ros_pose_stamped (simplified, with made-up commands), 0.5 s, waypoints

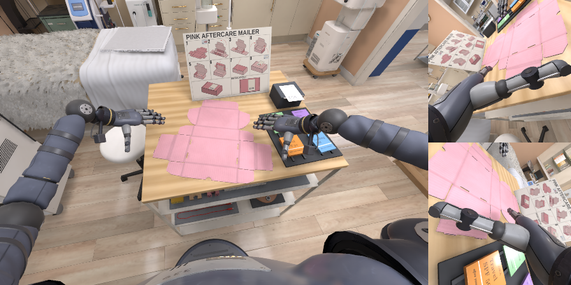R 501 -322 931, 19 -11 -97, 65 76 4, 96, tips 122 2 33, 27 146 94, 4 153 102, -18 145 97, -38 124 85. L 606 223 931, 15 -3 -99, -34 94 -9, 96, tips 122 -1 31, 27 -143 97, 4 -153 102, -17 -145 97, -39 -125 82. Base. Head -8 54. Camera 122 -10 1481, 58 -8 -81, -14 -99 0
right_pose: {position: {x: 0.5011, y: -0.3222, z: 0.9312}, orientation: {x: 0.344, y: 0.932, z: -0.019, w: 0.110}}
right_gripper: {position: 0.0960}
right_thumb: {thumb_x: 0.1223, thumb_y: 0.0020, thumb_z: 0.0325}
right_index: {index_x: 0.0268, index_y: 0.1460, index_z: 0.0940}
right_middle: {middle_x: 0.0044, middle_y: 0.1532, middle_z: 0.1018}
right_ring: {ring_x: -0.0179, ring_y: 0.1448, ring_z: 0.0974}
right_little: {little_x: -0.0384, little_y: 0.1236, little_z: 0.0846}
left_pose: {position: {x: 0.6058, y: 0.2231, z: 0.9306}, orientation: {x: -0.175, y: 0.981, z: -0.031, w: 0.072}}
left_gripper: {position: 0.0960}
left_thumb: {thumb_x: 0.1218, thumb_y: -0.0006, thumb_z: 0.0313}
left_index: {index_x: 0.0265, index_y: -0.1432, index_z: 0.0968}
left_middle: {middle_x: 0.0044, middle_y: -0.1533, middle_z: 0.1019}
left_ring: {ring_x: -0.0174, ring_y: -0.1446, ring_z: 0.0973}
left_little: {little_x: -0.0385, little_y: -0.1254, little_z: 0.0824}
base: {forward: 0.0000, left: 0.0000, turn_left: 0.000}
head: {pan: -0.141, tilt: 0.944}

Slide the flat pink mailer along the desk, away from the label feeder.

right_pose: {position: {x: 0.4898, y: -0.3536, z: 0.8994}, orientation: {x: 0.300, y: 0.946, z: -0.021, w: 0.122}}
right_thumb: {thumb_x: 0.1221, thumb_y: 0.0005, thumb_z: 0.0316}
right_index: {index_x: 0.0268, index_y: 0.1461, index_z: 0.0943}
right_ring: {ring_x: -0.0172, ring_y: 0.1446, ring_z: 0.0976}
left_pose: {position: {x: 0.6275, y: 0.1975, z: 0.8931}, orientation: {x: -0.107, y: 0.990, z: -0.035, w: 0.081}}
left_thumb: {thumb_x: 0.1224, thumb_y: -0.0007, thumb_z: 0.0313}
left_index: {index_x: 0.0263, index_y: -0.1437, index_z: 0.0963}
left_middle: {middle_x: 0.0044, middle_y: -0.1536, middle_z: 0.1024}
left_ring: {ring_x: -0.0173, ring_y: -0.1446, ring_z: 0.0973}
left_little: {little_x: -0.0385, little_y: -0.1254, little_z: 0.0825}
